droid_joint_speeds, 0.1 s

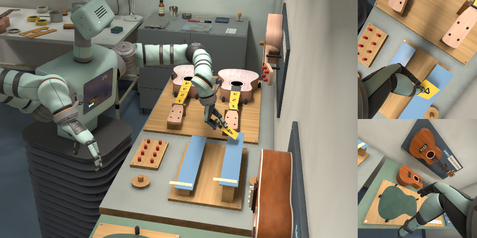R joints 55 136 -39 124 124 -62 54, 382 -435 286, 0 0 -100, 97 -25 0, 81, tips 13 -10 103, 18 89 104, 3 90 105. L joints 88 52 -70 100 -137 103 41, 568 147 136, 81 9 -58, 58 6 81, 0, tips 13 -35 105, 14 -46 106, 5 -37 60. Torso joints 236. Base. Camera 1005 -1165 934, -38 79 -49, 90 44 2

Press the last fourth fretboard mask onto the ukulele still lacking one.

[0.00, -0.01, -0.01, -0.01, 0.00, 0.00, -0.01, 0.00, 0.000, 0.000, 0.000, 0.000, 0.000, 0.000, 0.000, 0.000, 0.000, -0.25, 0.84, 0.15, 0.37, 0.50, -0.31, -1.00, 1.00, 0.000, 0.000, 0.000, 0.000, 0.000, 0.000, 0.000, 0.000, 0.000, 0.000, 0.000, 0.000, 0.00]
